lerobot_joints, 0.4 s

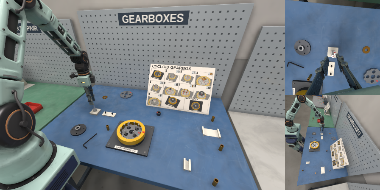R joints -21 35 -7 107 7 38 -101, 487 130 108, 0 0 -100, 93 37 0, 30. Torso joints 441. Base. Camera -81 -398 584, 80 25 -54, 28 -96 -3
{"j1.pos": -21.3, "j2.pos": 35.0, "j3.pos": -6.9, "j4.pos": 107.1, "j5.pos": 6.6, "j6.pos": 38.3, "j7.pos": -101.2, "grip.pos": 22, "t1.pos": 441.2, "forward.pos": 0.0, "left.pos": 0.0, "turn_left.pos": 0.0}

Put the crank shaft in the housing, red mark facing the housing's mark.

{"j1.pos": -22.3, "j2.pos": 38.1, "j3.pos": -8.1, "j4.pos": 107.4, "j5.pos": 8.9, "j6.pos": 35.2, "j7.pos": -102.4, "grip.pos": 22, "t1.pos": 441.2, "forward.pos": -0.1, "left.pos": -0.1, "turn_left.pos": 0.0}
